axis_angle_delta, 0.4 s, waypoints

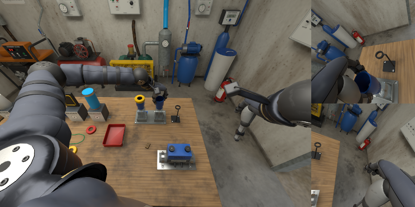R 445 -95 347, 0 0 -100, 100 0 0, 96, tips 15 -12 123, 21 106 124, 4 106 125, -13 107 122, -28 104 102. L 563 250 187, 0 0 -100, -91 41 0, 44, tips 15 -16 124, 24 -75 125, 6 -75 125, -10 -41 57, -21 -40 52. Base. Camera 121 38 669, 61 33 -72, 47 -88 0

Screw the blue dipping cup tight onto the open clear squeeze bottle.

right position: 0.0 0.0 0.0
left position: 0.1 0.0 0.0; rotation: 0.00 0.00 -1.00 32.0; gripper: 2.9; thumb: 0.1 -2.2 -0.4; index: -0.1 1.2 -0.2; middle: 0.0 1.0 -0.3; ring: -0.1 -0.1 -0.1; little: 0.0 -0.1 -0.1
base: 0.0 0.0 0.0
